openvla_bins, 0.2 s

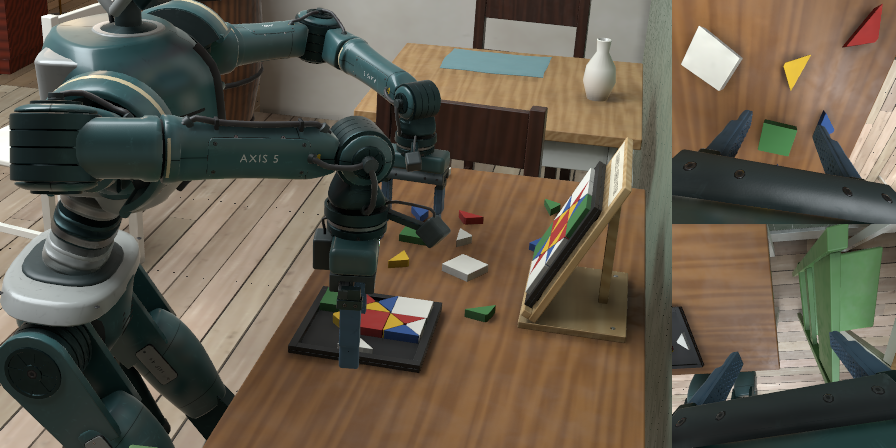R 19 115 1197, -2 91 41, -9 41 -91, 110. L 131 -13 1866, -2 91 41, -94 -15 29, 77. Base. Camera 818, 2 -91 -41

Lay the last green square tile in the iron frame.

128 128 128 128 128 128 255 137 122 155 128 130 128 179 128 128 128
